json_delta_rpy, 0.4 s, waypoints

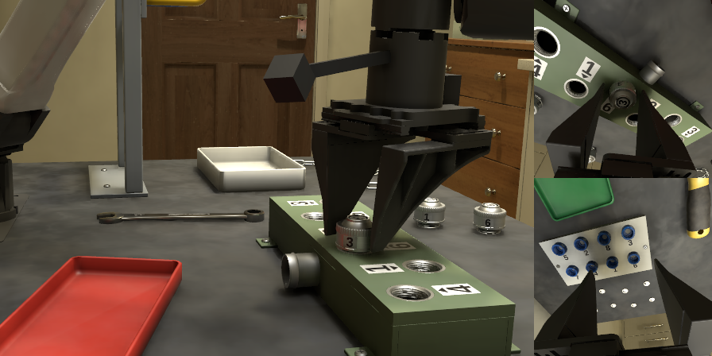R 397 -296 117, 0 1 -100, -4 100 1, 75. L 376 25 57, -2 1 -100, -48 87 2, 45. Camera 216 -499 206, 17 96 -20, 99 -17 2

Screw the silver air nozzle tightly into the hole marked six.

{"right": {"position": {"x": 0.0, "y": 0.2, "z": 0.0}}, "left": {"position": {"x": 2.3, "y": 0.7, "z": 3.3}, "rotation": {"roll": -0.1, "pitch": -0.8, "yaw": 43.1}, "grip": 0.59}}
